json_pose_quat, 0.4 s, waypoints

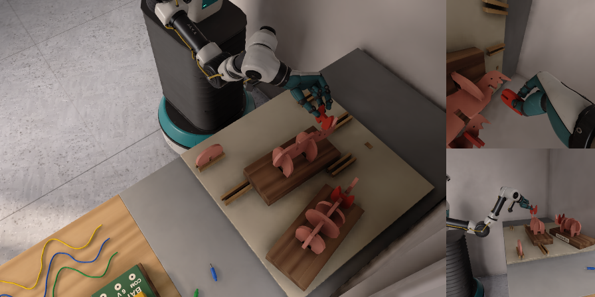R 757 -146 220, 90 -5 -44, -4 98 -19, 10, tips 22 37 124, 18 56 125, 4 67 125, -10 40 66, -21 39 60. Base. Camera 1046 -723 1008, -41 32 -85, 66 75 -3
{"arm": {"position": [0.757, -0.146, 0.220], "rotation": [0.526, -0.069, 0.845, -0.072], "gripper": 0.010, "thumb": [0.022, 0.037, 0.124], "index": [0.018, 0.056, 0.125], "middle": [0.004, 0.067, 0.125], "ring": [-0.010, 0.040, 0.066], "little": [-0.021, 0.039, 0.060]}, "base": [0.000, 0.000, 0.000]}

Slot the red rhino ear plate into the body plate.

{"arm": {"position": [0.757, -0.145, 0.210], "rotation": [0.562, -0.100, 0.815, -0.096], "gripper": 0.000, "thumb": [0.022, 0.044, 0.123], "index": [0.018, 0.050, 0.123], "little": [-0.020, 0.038, 0.059]}}
